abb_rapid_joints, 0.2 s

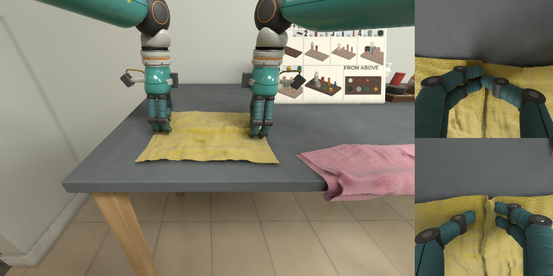R joints 79 33 -65 64 78 -88 -131, 560 -120 867, -2 0 -100, -100 6 2, 24, tips 0 -21 144, 12 20 146, -12 22 146. L joints 90 31 -86 57 -84 78 39, 572 110 865, -3 1 -100, 100 -6 -3, 0, tips 0 5 137, 12 -10 142, -12 -10 142. Torso joints 483. Base. Head 0 32. Camera 198 0 1061, 85 0 -52, 0 -100 0
T_ROB_R: MoveAbsJ [79.2,33.0,-64.7,64.1,78.0,-87.8,-131.1], vmax, fine, tool0;
T_ROB_R: g_MoveTo 24.4;
T_ROB_R: Set_thumb [0.0,-20.5,144.4];
T_ROB_R: Set_index [11.5,20.5,145.9];
T_ROB_R: Set_middle [-11.5,21.6,146.2];
T_ROB_L: MoveAbsJ [90.1,31.3,-85.8,56.6,-84.2,77.7,39.4], vmax, fine, tool0;
T_ROB_L: g_MoveTo 0.0;
T_ROB_L: Set_thumb [0.0,4.7,137.4];
T_ROB_L: Set_index [11.5,-9.6,141.5];
T_ROB_L: Set_middle [-11.5,-9.5,141.5];
Set_torso [483.1];
Set_base [0.0,0.0,0.0];
Set_head [0.1,31.6];

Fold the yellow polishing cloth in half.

T_ROB_R: MoveAbsJ [79.2,33.0,-64.8,63.9,78.0,-87.7,-131.2], vmax, fine, tool0;
T_ROB_R: g_MoveTo 33.2;
T_ROB_R: Set_thumb [0.0,-26.5,146.4];
T_ROB_R: Set_index [11.5,24.5,146.9];
T_ROB_R: Set_middle [-11.5,24.6,147.2];
T_ROB_L: MoveAbsJ [90.2,31.3,-85.7,56.6,-84.2,77.8,39.4], vmax, fine, tool0;
T_ROB_L: g_MoveTo 29.8;
T_ROB_L: Set_thumb [0.0,24.4,145.2];
T_ROB_L: Set_index [11.5,-22.9,146.9];
T_ROB_L: Set_middle [-11.5,-23.5,146.8];
Set_base [0.0,-0.2,0.0];
